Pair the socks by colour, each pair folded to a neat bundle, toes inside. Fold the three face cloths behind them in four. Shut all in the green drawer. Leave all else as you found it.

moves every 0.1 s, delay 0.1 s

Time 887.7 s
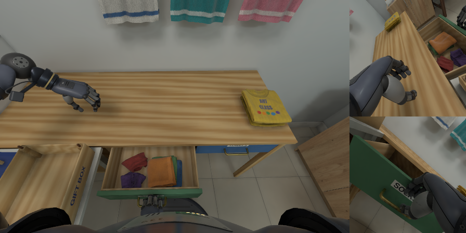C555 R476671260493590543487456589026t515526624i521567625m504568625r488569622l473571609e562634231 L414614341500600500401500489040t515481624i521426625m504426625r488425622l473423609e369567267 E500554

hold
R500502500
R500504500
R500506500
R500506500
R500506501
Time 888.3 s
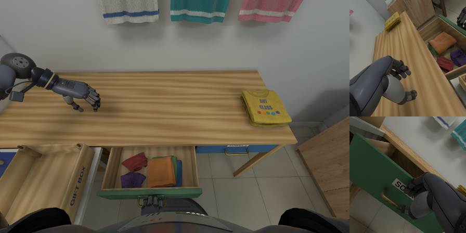C555 R476673260493590543487456589026t515526624i521567625m504568625r488569622l473571609e562634231 L414614341500600500401500489040t515481624i521426625m504426625r488425622l473423609e369567267 E500554

R500506501
R500505500
R500505500
R500506500
R501506501
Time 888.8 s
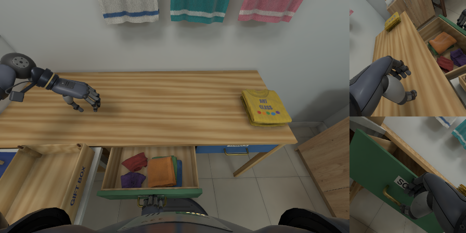C555 R475676260493590543487456589026t515526624i521567625m504568625r488569622l473571609e562634231 L414614341500600500401500489040t515481624i521426625m504426625r488425622l473423609e369567267 E500554

R501506501
R500506501
R500506501
R500506501
R500506501m500501500
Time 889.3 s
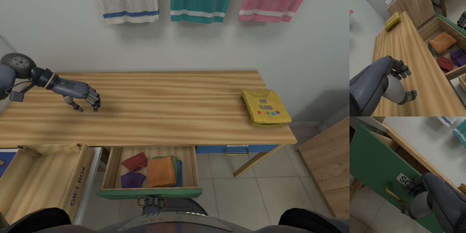C555 R476679261493590544487456589026t515526624i521567625m504567625r488569622l473571609e561634231 L414614341500600500401500489040t515481624i521426625m504426625r488425622l473423609e369567267 E500554

R500506501
R500506501499500499500
R500506501
R500507501
R500507501
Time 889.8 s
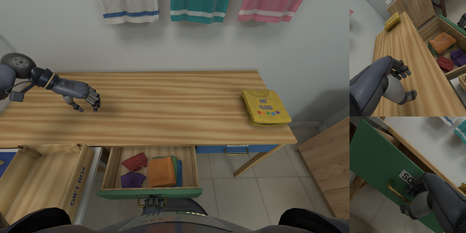C555 R476682261494590544486456589026t515526624i521567625m504567625r488569622l473571609e560634231 L414614341500600500401500489040t515481624i521426625m504426625r488425622l473423609e369567267 E500554

R500505501
hold
Rm499502500
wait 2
Rt500504500i500495500m500496500r500495500l500495500
hold
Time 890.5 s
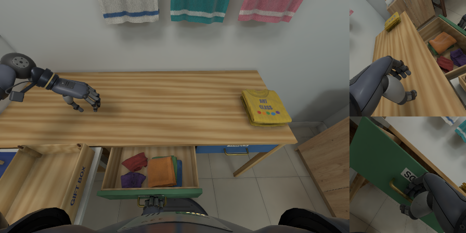C555 R475684261494590543486456589025t515527624i521566625m504567625r488568622l473570609e560634231 L414614341500600500401500489040t515481624i521426625m504426625r488425622l473423609e369567267 E500554

Rt500504500i500495500m500496500r500495500l500495500
Rt500504500i500495500m500496500r500495500l500495500
R500500500i500495500m500496500r500495500l500495500
Rt500503500i500499499m500495500r500495500l500495500
Rt500503500i500500499m500495500r500495500l500495500
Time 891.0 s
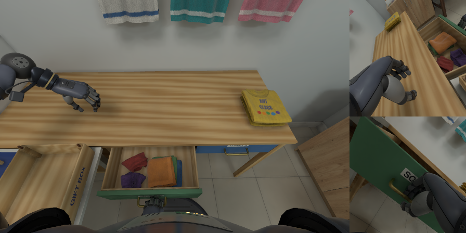C555 R476684261494590543487457589013t515533624i521561626m504560625r488559622l472561609e560634231 L414614341500600500401500489040t515481624i521426625m504426625r488425622l473423609e369567267 E500554

Rt500504500m500495500r500495500l500495500
Rt500504500m501500500r500499500l500495500
Rt500504500i500501500m500501499l500495500
Rt500504500
Rt500504500
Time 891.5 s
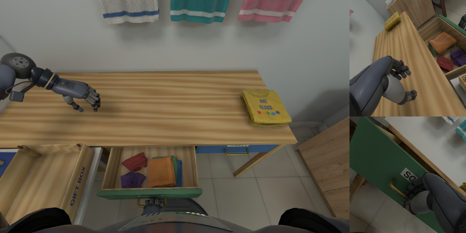C555 R476684261494590543486457589008t515538624i521562625m504560625r488558622l472553609e560634231 L414614341500600500401500489040t515481624i521426625m504426625r488425622l473423609e369567267 E500554

Rt500504500
Rt500506498i500497499m500498499r500497499l500505500
Rt502516493i500491497m501495498r500496498
Rt503526487i499486495m501492496r501494498
Rt503526487i499486495m501492496r501494498
Rm500492497
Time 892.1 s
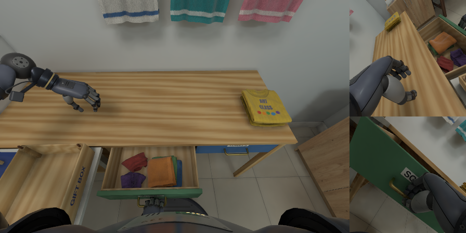C555 R476684261494590543486457589003t516542623i521561624m504559624r488557622l472558609e560634231 L414614341500600500401500489040t515481624i521426625m504426625r488425622l473423609e369567267 E500554

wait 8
R500497499
hold
R500497499
hold
hold
R500497500
R500497503501500501500
R500497508502500501500
R500497514503500501500
R499497519503500501500
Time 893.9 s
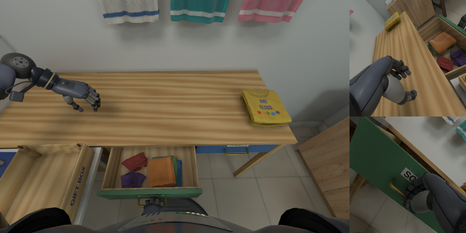C555 R475684263493590544486456589002t516540624i521559624m504557624r488556622l472558609e561634232 L414614341500600500401500489040t515481624i521426625m504426625r488425622l473423609e369567267 E500554

R499497520504500500500
R500497520504501500500
R500497519504501501500
R499497520503500501500
R499497520503500501500
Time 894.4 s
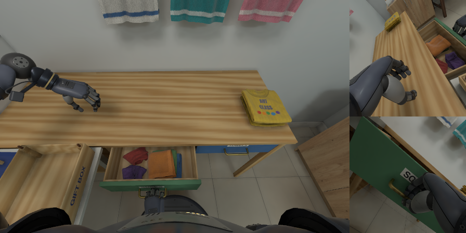C555 R475684272493587549487451586002t516540624i521558624m504556624r488556622l472558609e561634237 L414614341500600500401500489040t515481624i521426625m504426625r488425622l473423609e369567267 E500554

R500497520504500501500
R500497519504500501500
R499496520504500501500
R499496520503501501500
R499496520503501501500
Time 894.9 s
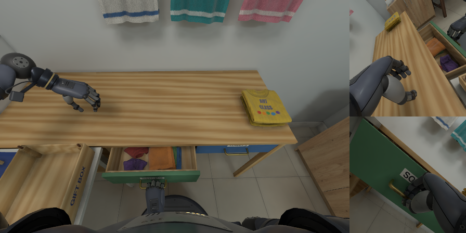C555 R475684281492584553487446583002t516540624i521558624m504556624r488555621l472558609e560634241 L414614341500600500401500489040t515481624i521426625m504426625r488425622l473423609e369567267 E500554

R499496519504500501500
R500496519504500501500
R500496520504501501500
R499496521
R499496520503500501500
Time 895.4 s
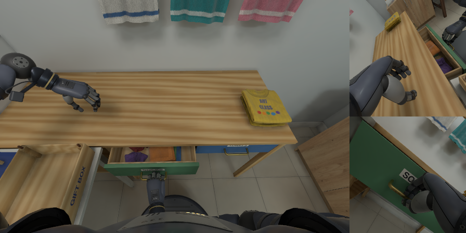C555 R475684291491581557488442580001t516540624i521558624m504556624r488555621l472558609e560634245 L414614341500600500401500489040t515481624i521426625m504426625r488425622l473423609e369567267 E500554

R499496519504500501500t503527487m501496498r500498499
R500496520504500501500
R499496520504501501500
R499496520r500497499
R499496520503500501500
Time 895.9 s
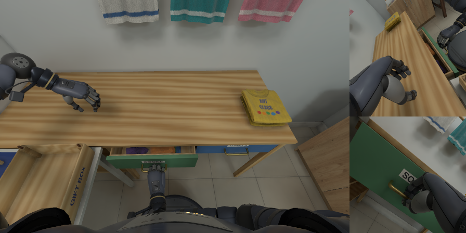C555 R475684300490578561489438578001t516540624i521557624m505556624r488555621l472558609e558633249 L414614341500600500401500489040t515481624i521426625m504426625r488425622l473423609e369567267 E500554

R499496520504500501500
R499496519r501498499
R499496518503501500500
R500496516503501500500
R500495513503500501500r500497499
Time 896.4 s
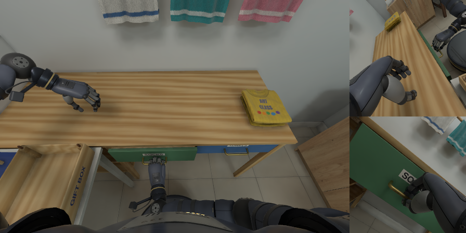C555 R475684309490576565489434575001t516541624i521557624m505556624r488555621l472558609e556633253 L414614341500600500401500489040t515481624i521426625m504426625r488425622l473423609e369567267 E500554

R500495510
hold
Rr500498499
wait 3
R500495503
R500495504501501500500
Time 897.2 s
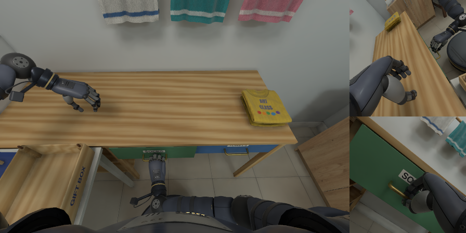C555 R475684311490575566489433574001t516540624i521557624m505555624r487555621l472558609e556632254 L414614341500600500401500489040t515481624i521426625m504426625r488425622l473423609e369567267 E500554

R500495506
R500495507
R500495507
R500495506
R500495506
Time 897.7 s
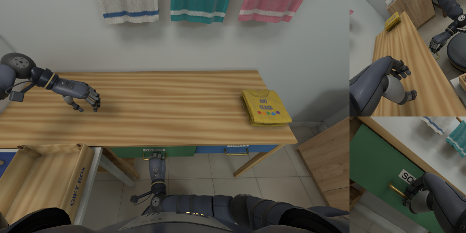C555 R475684313490575566489433574001t516540624i521557624m505555624r487555621l472558609e556632255 L414614341500600500401500489040t515481624i521426625m504426625r488425622l473423609e369567266 E500554

R500495506
R500495507
R500494507
R500494507
R500494506
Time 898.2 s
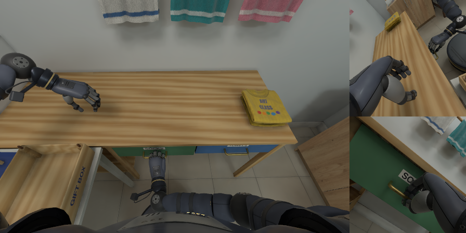C555 R475684316490575566489433574001t516540624i521557624m505555624r487555621l472558609e556632256 L414614341500600500401500489040t515481624i521426625m504426625r488425622l473423609e369567266 E500554

R500494506502501500500
R500494507
R500494507
R500494506
R500494505
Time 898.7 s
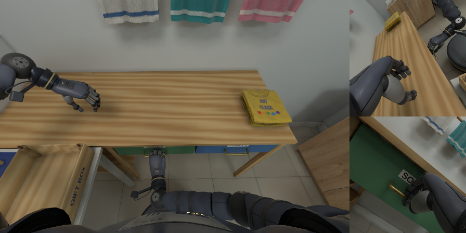C555 R475684317491574566489433573001t516540624i521557623m505555624r487555621l472558609e555632256 L414614341500600500401500489040t515481624i521426625m504426625r488425622l473423609e369567267 E500554

R500494505
Ri500492497
hold
Rt503528486
hold
R500500500500500500500
hold
Rt502526487i499491496
Rt502523489i499490496r501497499
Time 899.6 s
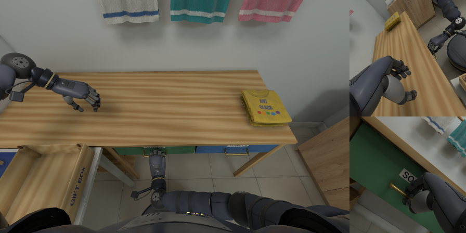C555 R475685317490574566489433574000t516543623i521557624m505555624r487555621l472558609e555632256 L414614341500600500401500489040t515481624i521426625m504426625r488425622l473423609e369567266 E500554

hold
R500500500500500500500
Rr500498499
Ri500489496m500496498r500497499l500499500
Rl501498500
hold
R500495501t501510496i499495498m500499499r500499499l500499500
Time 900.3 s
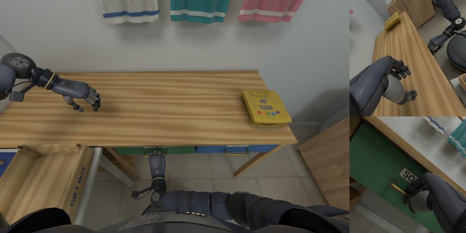C555 R475686318491574566489433574000t516545622i521556624m505553623r488553621l472557609e554632256 L414614341500600500401500489040t515481624i521426625m504426625r488425622l473423609e369567266 E500554

R500490503501501500500t499500500i499501500m500501500r500501500l500501500
R500489504t500499500i500502500m500502500r500502500l500502500
Rt500502498i500504500m500504500r500504500l500504500
Rt500505497i500505500m500505500r500505500l500505500
Rt500498498i500510501m500510501r500508500l500507500
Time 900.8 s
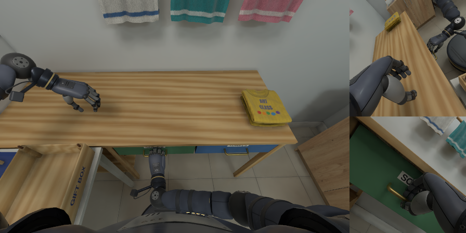C555 R475683319491574567490432573011t516532625i521559623m505557623r488557621l472561609e555632257 L414614341500600500401500489040t515481624i521426625m504426625r488425622l473423609e369567267 E500554

Rt499495499m500509502r500509501l500508500
Rt499495499i500504501m500508502r500509501l500507500
Rt499496499i500501501m499508503
Rt500497500m499509503
Rt500499501m499509503
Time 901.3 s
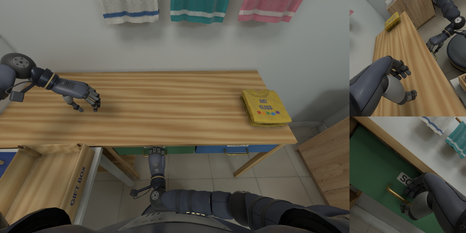C555 R474682319491573567490432573025t515525624i521567625m504564624r488568622l473570609e555632257 L414614341500600500401500489040t515481624i521426625m504426625r488425622l473423609e369567267 E500554

Rm499509502r500502500
Rm499510502
Rt500501500m499510502
R501501501m499511502
hold
Rm499511502r500499500
hold
R502500501
Rm500511502
R502501502499499500500
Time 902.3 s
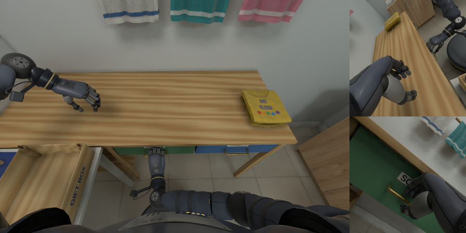C555 R474682318491573567490432573027t515526624i521567625m504568625r488568621l473570609e555632257 L414614341500600500401500489040t515481624i521426625m504426625r488425622l473423609e369567267 E500554

hold
R501501502
hold
Rm500509502
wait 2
R501500501m500508502
R501498499
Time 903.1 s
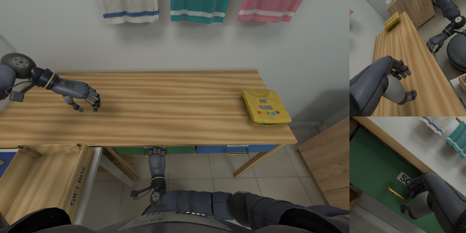C555 R474682318490574567490432573027t515526624i521567625m504569626r488568621l473570609e556632257 L414614341500600500401500489040t515481624i521426625m504426625r488425622l473423609e369567267 E500554

R502496496
R503495493
R503495491m500503500
R502494490m500495499
R502494490m500493498
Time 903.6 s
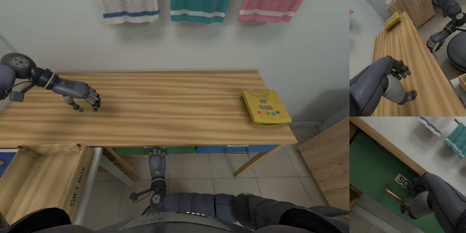C555 R475679314490574567489433573030t515526624i521567625m504575627r488568621l473570609e558632255 L414614341500600500401500489040t515481624i521426625m504426625r488425622l473423609e369567267 E500554

R502495491499500500500m500494499
R502495493m500497499
R501496495
R500498497m500499500
hold
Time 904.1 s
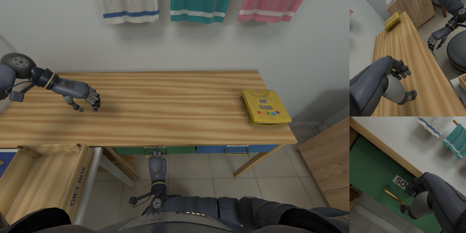C555 R476677311490575566489433574027t515526624i521567625m504568625r488568621l473570609e560633253 L414614341500600500401500489040t515481624i521426625m504426625r488425622l473423609e369567267 E500554

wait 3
R501501500
hold
hold
Rt500499500i500501500m500501500r500501500l500501500
R503496495t500491500i500510500m500509500r500509500l500510500
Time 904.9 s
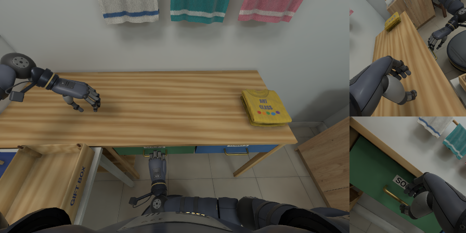C555 R476677311490575566489433574027t515526624i521567625m504568626r488568621l473570609e560633253 L414614341500600500401500489040t515481624i521426625m504426625r488425622l473423609e369567267 E500554

R506491490499499499500t500483500i500518500m500514500r500512501l500518500
R509486484498498499500t500476500i500524500m500519500r500519501l500518499
R512483481497498499500t500479500i500519500m500521500r500521500l501514497e522499496
R516482482497497499500i500511500l500510496
R519481486497495499500r500508499
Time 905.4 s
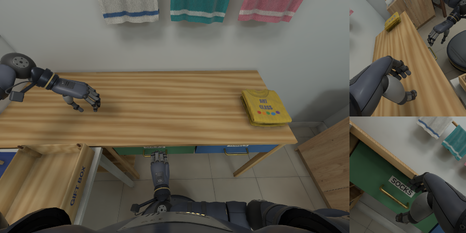C555 R481670303489577563486436576082t515498625i521595626m504595626r488595622l473594607e570632251 L414614341500600500401500489040t515481624i521426625m504426625r488425622l473423609e369567267 E500554

R523483489496494499500t500499500
R526485493496493498500
R528486497496492498500
R529486499496491498500e541481510
R529487499496491498500e541479510
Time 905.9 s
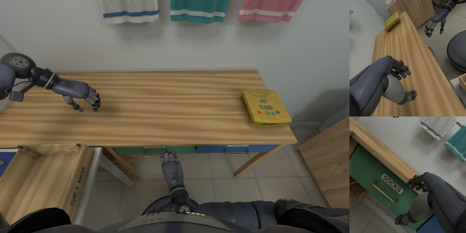C555 R495662299484582555473443578085t515497625i521596626m504597626r488597622l473595607e590626252 L414614341500600500401500489040t515481624i521426625m504426625r488425622l473423609e369567267 E500554

R529487499496491498500e539477508
R528487498496491498500e538475507
R528486498496492498500e537472506
R529487498496492498500
R529487499495491498500
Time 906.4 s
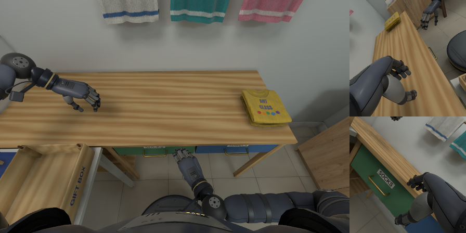C555 R510655297479587545459450576085t515497625i521596626m504597626r488597622l473595607e611612255 L414614341500600500401500489040t515481624i521426625m504426625r488425622l473423609e369567267 E500554

R528487499495491498500
R528486499496491498500
R528487499496491498500
R528487499496492498500
R526488499496492498500
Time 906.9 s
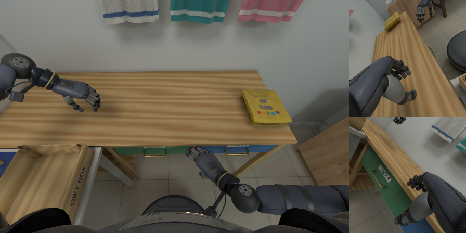C555 R525648296476591534445458572085t515497625i521596626m504597626r488597622l473595607e627591254 L414614341500600500401500489040t515481624i521426625m504426625r488425622l473423609e369567267 E500554

R523489499496493498500
R518492499497495499500
R513494499498496499500
R507497499
R502499500
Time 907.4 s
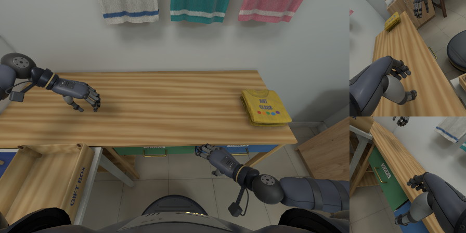C555 R533644295475593528437463568085t515497625i521596626m504597626r488597622l473595607e634578251 L414614341500600500401500489040t515481624i521426625m504426625r488425622l473423609e369567267 E500554

hold
hold
hold
hold
hold
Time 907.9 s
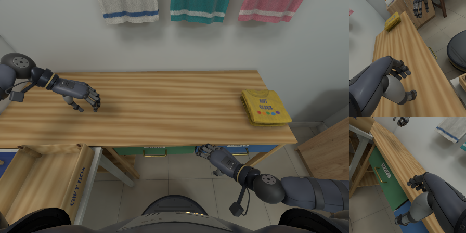C555 R533644296475593528437463569085t515497625i521596626m504597626r488597622l473595607e634578251 L414614341500600500401500489040t515481624i521426625m504426625r488425622l473423609e369567267 E500554

hold
hold
hold
hold
hold
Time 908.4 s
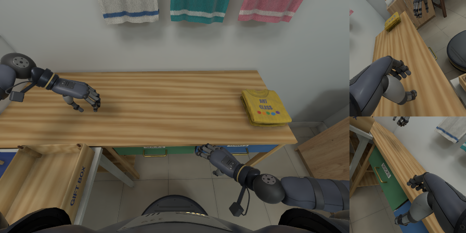C555 R533644296475593528438463569085t515497625i521596626m504597626r488597622l473595607e634578251 L414614341500600500401500489040t515481624i521426625m504426625r488425622l473423609e369567267 E500554

done
